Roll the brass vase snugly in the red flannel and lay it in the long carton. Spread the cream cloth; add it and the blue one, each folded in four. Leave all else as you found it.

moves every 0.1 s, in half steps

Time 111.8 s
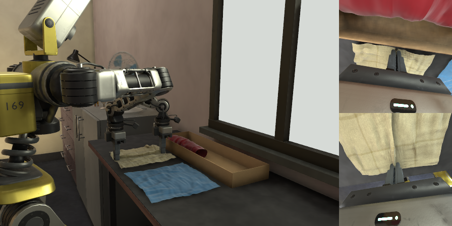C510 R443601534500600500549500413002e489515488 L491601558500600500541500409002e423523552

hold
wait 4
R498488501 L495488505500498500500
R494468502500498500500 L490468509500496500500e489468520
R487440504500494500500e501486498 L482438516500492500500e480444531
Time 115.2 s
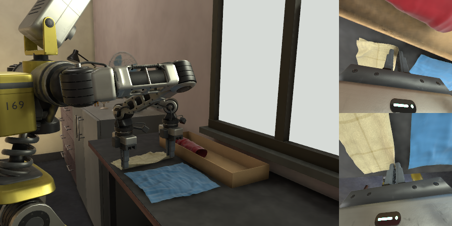C510 R456598505500600500559500420012e507510467 L500598538500600500560500420012e431522538

R505500495500500500519 L505500495500500500512
R502498493 L507500496
R499496490500498500513 L508498498500500500516
R492488488 L511488503
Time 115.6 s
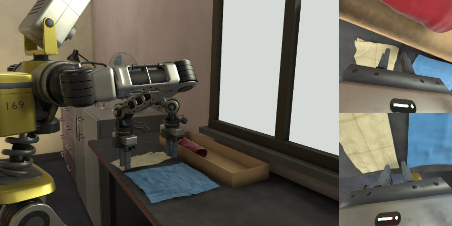C510 R456598504500600500560500420030e507509465 L501598537500600500560500420030e432523535

R488476489500502500500e499480498 L515474508
R494458493501512502500e501472489 L506458513498490499500
R504446499501524504505e507468475 L490450515497476497506
R519450507504542507500e514474461 L471452521493456496500
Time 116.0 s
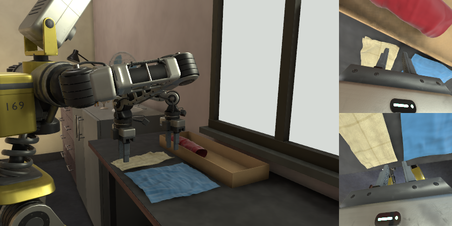C510 R456588503498600502549502413035e508504462 L501589540501600498569498428036e431519538

R530458517507556509500 L454460519489442497500
R538468525507570510509 L438470517487430498509
R545476535508586514500 L427476514483416499500
R550486544507594519510 L417482507479406500509
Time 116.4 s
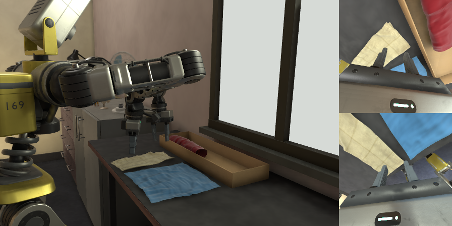C510 R463582508493599509503509400044e512502452 L489583543506599491594491468045e418506558

R552496550504596522500e511514472 L411492494478404502500
R548502553503592524500e506512484 L412498483476408505500
R545502550502584522500 L417502480475414507500
R536502540501568518500 L433504484479430508500
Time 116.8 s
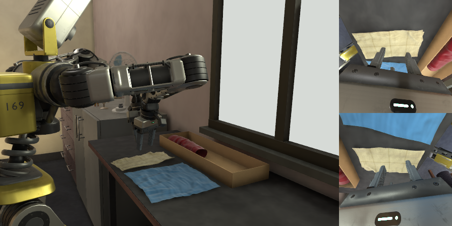C510 R475582520485597519433505425054e513505448 L469582541515597480591495542054e401497570

R525500528500546515500 L455502488485452506500
R513500515500526508500 L475502493491474505503
R505500505 L491502496496490501500
L498500499
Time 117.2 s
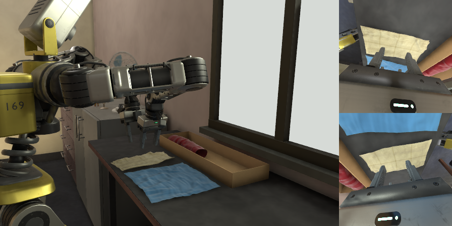C510 R477582522484596522422501438054e514507448 L465582539517596478582499557057e396494572

hold
hold
R500500500500500500500
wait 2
R500510500 L505512496
R502524499500500500503 L508526491
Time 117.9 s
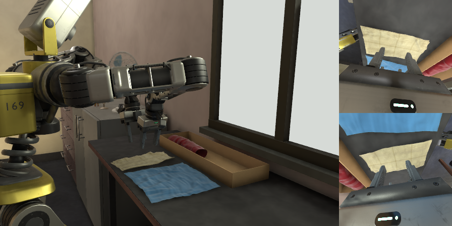C510 R477583522484596522422501438054e514507448 L465583539517596478582499557057e396495572

R502544499 L513546486e530520489
R502558499500502500500 L516558483500502500500
R502562499 L513560486
R502556499 L506554492
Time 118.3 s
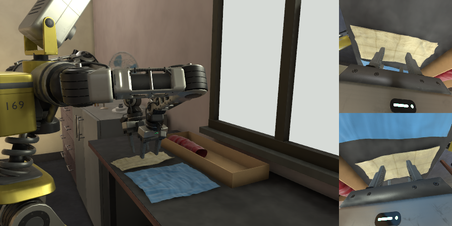C510 R478592522484596522421501438057e514513449 L468592536516596478583499556057e403501570

R500542500 L501540498
R500528500 L502528499
R500516500 L500516500
R500508500 L500508500
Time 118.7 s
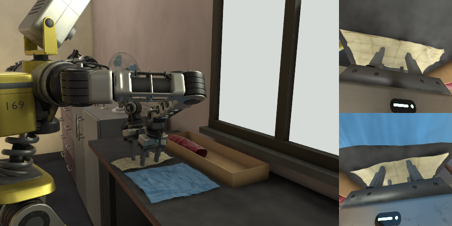C510 R478600522484596522421501438057e513517451 L468600535516596478583499556057e405505569

R500506500500500500490 L500506500500500500491
hold
hold
hold
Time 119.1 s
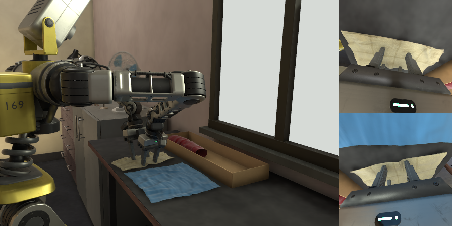C510 R478600522483596522421501438047e513517451 L468600535516596477583499556057e405505569

hold
hold
hold
hold
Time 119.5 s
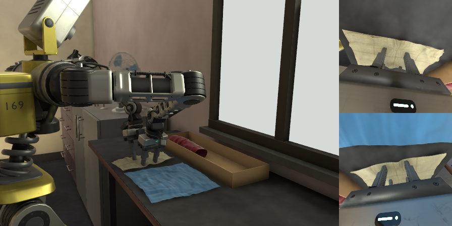C510 R478600522483596522421501438047e513517451 L468600535516596477583499556048e405505569

R502506499500500500490 L501506502500500500490
R502506499500500500490 L501506502500500500490
R502506499500500500490 L499506502502500499490
hold
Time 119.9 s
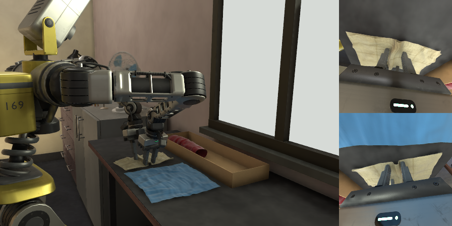C510 R478600522483596522421500438028e513517451 L468600536516596478583499556029e405505569

hold
L500506500500500500500
R502506499499500498490 L500506500500500500490
R502506499499500498490 L501506502500500500490
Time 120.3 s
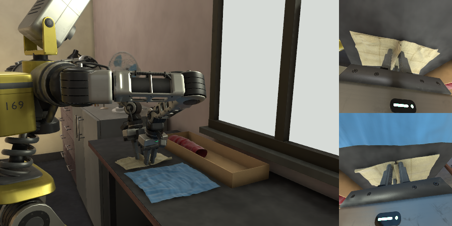C510 R478600522484596522421501438018e513517451 L468600535516596478583499556019e405505569

R502506499500500500491 L501506502500500500490
hold
hold
hold
R502506499499500498495 L498506501500500500495
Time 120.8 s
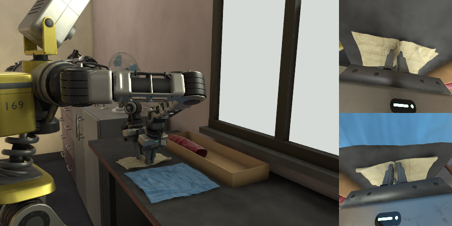C510 R478600522483596523421501438010e513517450 L468600536517596477583499556011e405505569

R502506499499500498495 L498506501500500500495
L498506501501500502500
hold
hold
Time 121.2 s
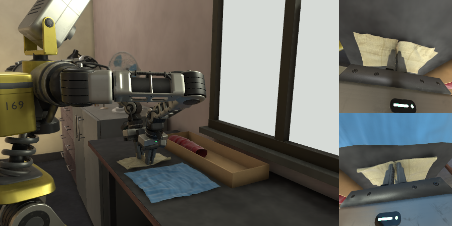C510 R478600522484596523421501438009e513517451 L468600535517596478583499556003e405505569

hold
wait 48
R501490498 L498490501
R501470498 L498470501
R500440500e502462491 L501438502e495484504
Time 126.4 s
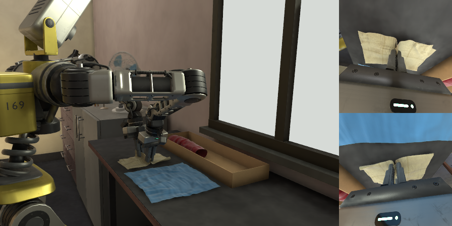C510 R478598522484596523421501438008e514515450 L468598536516596478583499556003e404503569

R500414500e502450487 L500414500e476446503
R500400500e502448479 L499400502
R499396498e498450484 L498396501
R500396500e497450482 L500396500
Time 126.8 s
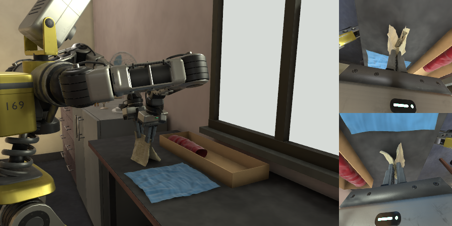C510 R478575522484596523421502438008e514504446 L468575536516596478583499556003e399491569

R500404500e496456485 L500402500
R500424500 L500422500
R500448500 L500448500
R500474500 L500476500
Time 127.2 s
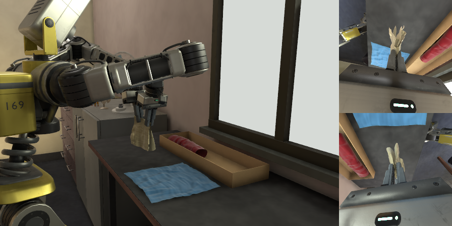C510 R478560522484596523421502438008e513497444 L468560536516596478583499556003e394484568

L500492500
hold
hold
hold
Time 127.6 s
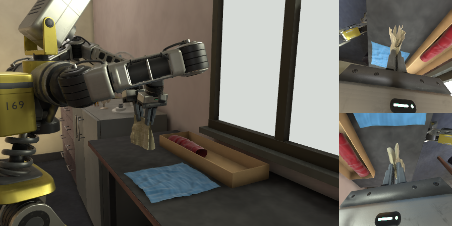C510 R478560522484596523421501438008e513496443 L468559536516596478583499556003e394483568

hold
L501502502
hold
hold
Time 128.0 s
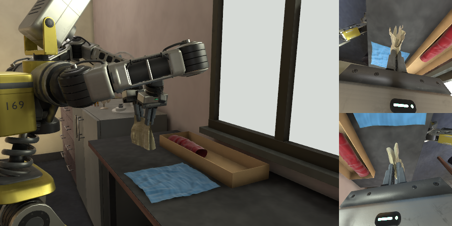C510 R478560522484596523421501438008e513496443 L468560536516596478583499556003e394483568

hold
hold
hold
hold
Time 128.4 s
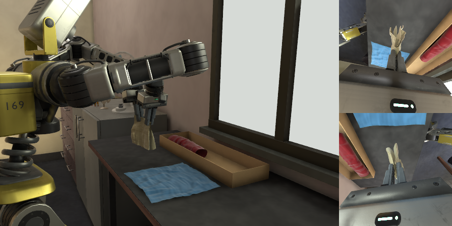C510 R478560522484596523421501438008e513496443 L468560536516596478583499556003e394483568

hold
B501500496
B503500486
R502500499 B507500473
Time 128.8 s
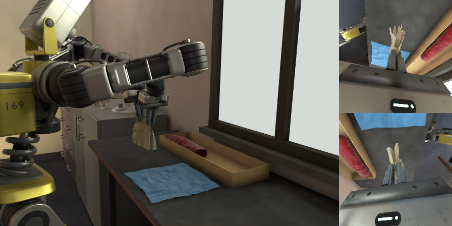C510 R480560521485596523420502440008e513496442 L471560534516596477584499554003e396483569

L502500499 B510500459
R504500499 B513499448
L501500498 B515499438
R501500498 B517499431
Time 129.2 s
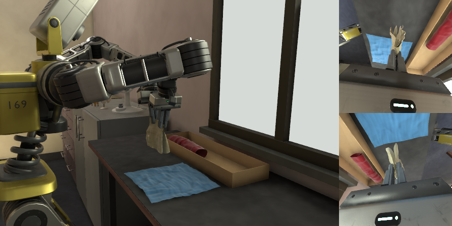C510 R493560509489596525411501454008e513496428 L486560524512596475592499540003e416483570

B518499427
B518499425
B518499426
L500500500 B517499429
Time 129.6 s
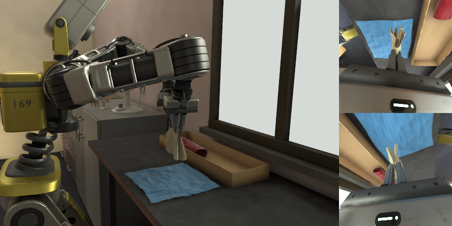C510 R508560491495596527403501475008e509497407 L504560507506596473598499518003e446483567

B516499435
B514499444
B511499455
B508499467
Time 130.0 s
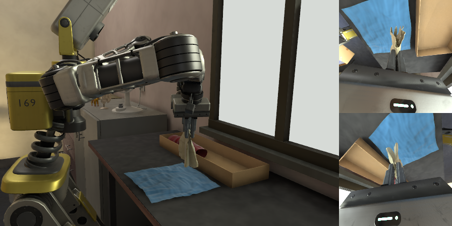C510 R516560476499596528400501491008e502497392 L515560492501596473600499502003e469483561

L499500502 B504500480
R499500502
hold
hold
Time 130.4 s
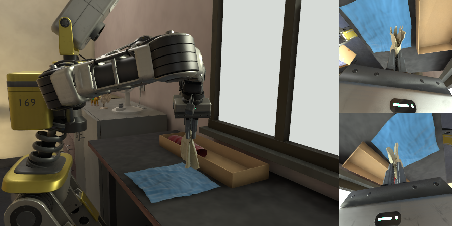C510 R516560474499596528400501493008e501497389 L515560490501596472600499500003e473483559

hold
hold
hold
R513504496501490496500 L507504496501490496500
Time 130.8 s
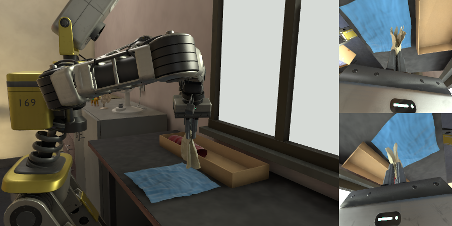C510 R516560474499596528400501493008e501496389 L516560490501596472600499500003e473483559

R531510491503480489500 L518510489503480489500
R552518487503466482500 L532518482505466480500
R570526489504458478500 L545524483506458476500
R578534503504460478500 L555532497504460478500
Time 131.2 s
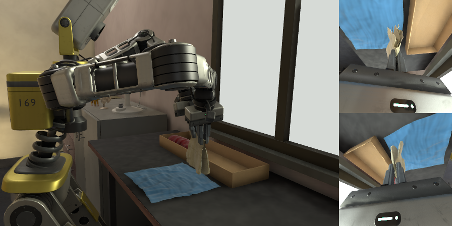C510 R528564472505595531407515468008e501501388 L523564487522595479595484526003e473478551

R580540517505468482500 L562538514503468482500e511486443
R577544530504476486500 L566542527504476486500e513494444
R575544537505482488500 L566542533505482488500e517508456
R569538539504488491500 L562540534504488491500e518524476
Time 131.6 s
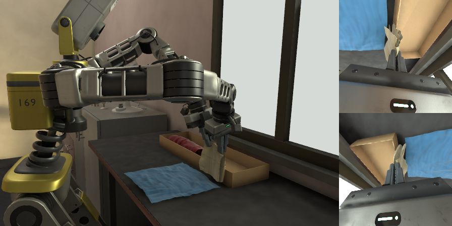C510 R545573478508593535415525453003e505508396 L537573493534593486588474541003e477478541

R564534536504492493500 L559534533502492493500e520534490
R559528531504496493500 L556530530503496495500
R553528526502500493500 L553528526505498495500
R552530523503502495500 L550528523503500495500
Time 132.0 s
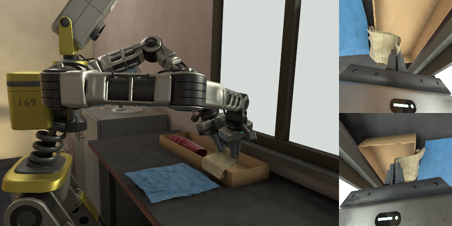C510 R556579484511592537418529451003e508514406 L548579499537592489586471543003e481486539

R552530521503500495500 L549530519503500495500
R547534520503500495500 L547534518503500495500
R543540519503500495500 L542540517503500495500e515564508
R538544518502502493500 L538544518502500493500e513570515
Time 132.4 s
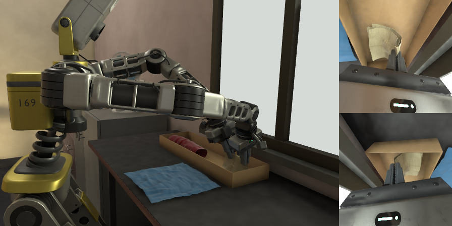C510 R567588489514591539419533452003e509522417 L559588503540591491584467542003e484498540

R534546517502502493500 L535546521502500493500e510570514
R527542515504500493500 L529540515502500493500e506558507
R519536509 L520534511503500495500e504550505
R512522505501500496500 L512522505503500495500
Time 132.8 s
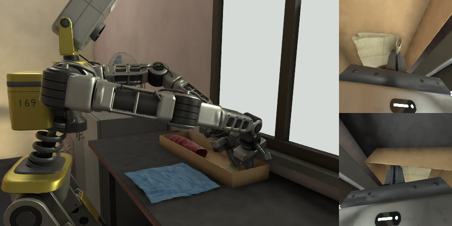C510 R572596492517589541420537453003e507529426 L564596506544590493583463541003e486511542

R505510505 L505510503
L502504499
hold
hold
hold
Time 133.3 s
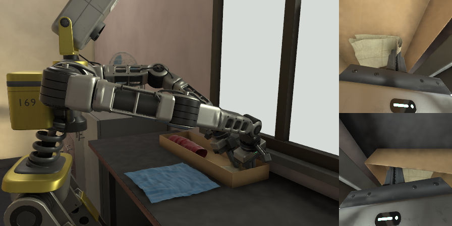C510 R573597492518589541420538453003e507530428 L565597506545589493583461541003e486513542

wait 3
L498498501
R502500499
L500500500
hold
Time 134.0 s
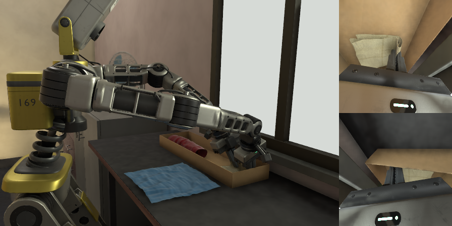C510 R573597492518589541420538453003e507530428 L565597506545589493583461541003e486512542

hold
hold
R500500500500500500506 L500500500500500500506
hold
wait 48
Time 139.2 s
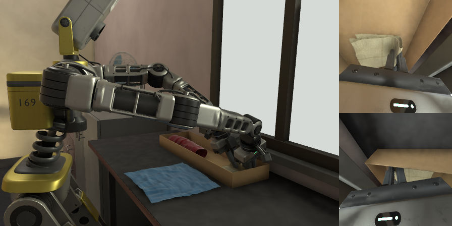C510 R573597492518589541420538453008e507530428 L565597506545589493583461541008e486512542

R500498500500500500511 L500500500500500500511
R499492498 L499494502e497502511
R498484494500500500503 L497484503500500500514e496496516
R497466490499500502500 L490466503499500502500
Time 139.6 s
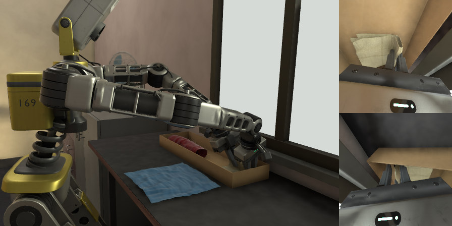C510 R573595491518589541420538453021e507529426 L564595507545589493583462541008e485512544

R494450485497500505500 L485446500497500505500
R484430482495500512500 L474430497495500512500
R472422475492500517506 L462422492490500517506
R461420465489500520500 L449420488489500520500
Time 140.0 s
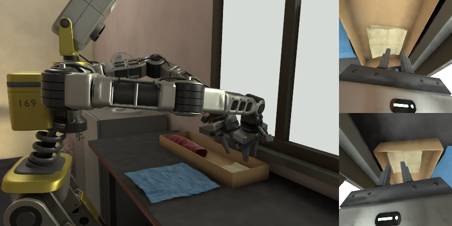C510 R568579486510592537417528451027e509520421 L558579506536592488586472543028e483503549

R453428457490500522512 L439428484490500522512
R457446460491500519500 L444446485491500519500
R468464469493500512500 L457464489493500512500
R483484484496500507500 L478482496496500507500
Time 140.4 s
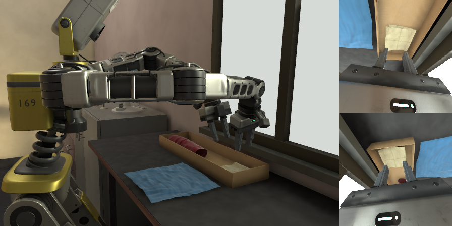C510 R560569479500595531415516450039e509512413 L547569503526595483588484544040e479495555

R494494493 L493494498
R500500500
L500502500
hold
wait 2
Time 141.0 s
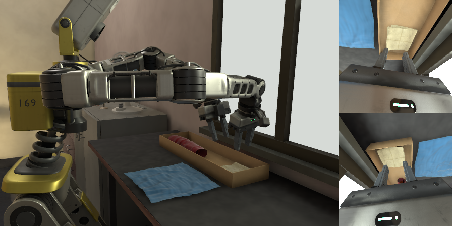C510 R560569479499595531415515450039e509511412 L547568503525595482588485544040e479495555

B498500505
B492500518
R499500502 L499500502 B484500535
B477499551
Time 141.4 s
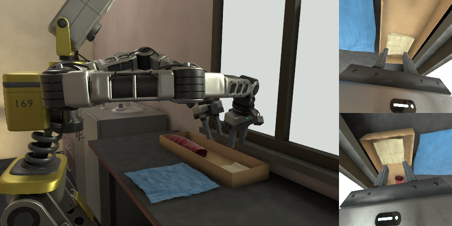C510 R557569486497595531417515446039e508511417 L542569509526595484586485549040e471495558

R497498503 L497498503 B472498561
R499498502 B471498564
B473499560
B478499550
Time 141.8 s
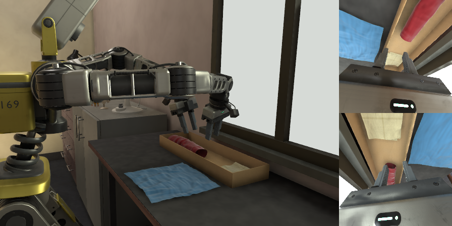C510 R539569509492595529429515431039e505511433 L521568529529595489576485564040e442495565

B484499535
R503502497 B493499517
R503502495
R505502496 L504502499
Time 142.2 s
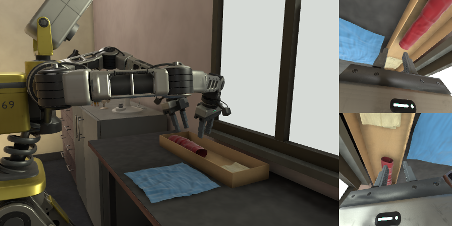C510 R533569516490595529433515427039e503511437 L513569535529595491571485569040e432495565

hold
R498498501
hold
hold
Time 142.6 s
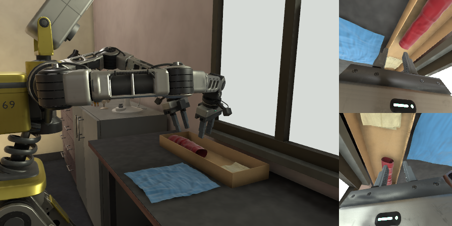C510 R533569516490595529433515427039e503511437 L513568535529595491571485568040e433495565

R500502492499490496500 L487502485504512501500
R499504482496480493500 L472504466509528502500
R499508467494464487500 L452506441516548504500
R498510457493450483500 L435510419521566507500
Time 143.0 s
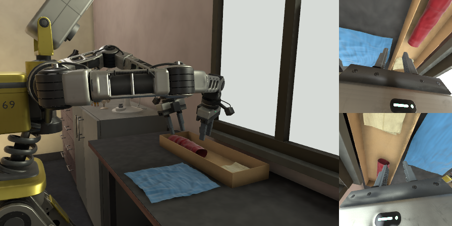C510 R533570511491597524450517415039e504511435 L505570526525597492587482546040e432493564

R496514449491442482500 L425512403523578506500
R494518450489438482500 L422512400521584507500
R487524456487436485500 L425518397519586509500
R481528464488436487500 L434522392520586511500
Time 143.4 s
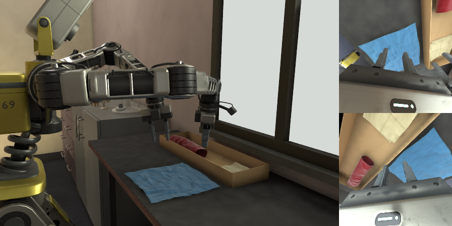C510 R531574501495599513496513401039e505511429 L489573504515599495597484483040e436490558

R477534469486436487500 L443528387515586510500
R476538474487438489500 L449532386512584511500
R476534480488444493500 L452534389510582512500
R481526483490456494500 L457532394510580512500
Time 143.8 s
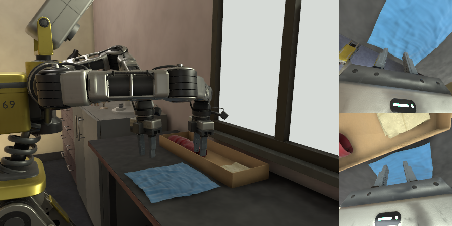C510 R526581496499600502539502408039e505512427 L479580480504600498569496428040e446495542

R488516489495472495500 L467526414507564509500
R495508495498488499500 L477518440502544506500
R498502499498496501500 L487508470501524504500
L495502489
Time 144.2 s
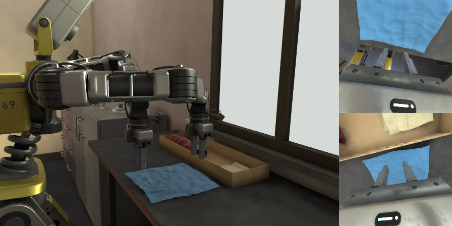C510 R524583494500600500548500412039e505513427 L474583469500600501546501411040e450500530

hold
L502500501
hold
hold
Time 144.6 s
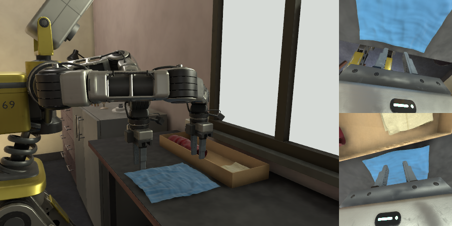C510 R524583494500600500547500412039e505513427 L474583469500600500546501411040e450500530

hold
R501512502 L501514502
R504528505500502500500 L503528503
R506550507 L505548505
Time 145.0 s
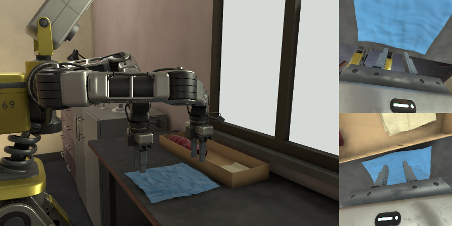C510 R525587495500600500547500412039e505514428 L475587469500600500546501411040e450502530

R508562506500502500500 L505560505
R505562505 L503562503500502500500
R503552503 L502552501e503546503
R501536502 L501536502e502548508
